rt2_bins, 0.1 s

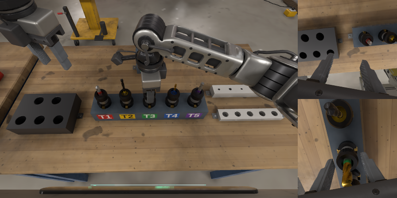R 391 -2 130, 0 0 -100, 100 9 0, 52. L 387 234 267, 0 -1 -100, -30 -95 0, 53. Base. Head 0 57. Camera 110 0 523, 54 0 -84, 0 -100 0

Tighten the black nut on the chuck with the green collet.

0 128 128 128 128 128 139 134 128 128 128 128 128 128 132 128 128 128 128 128
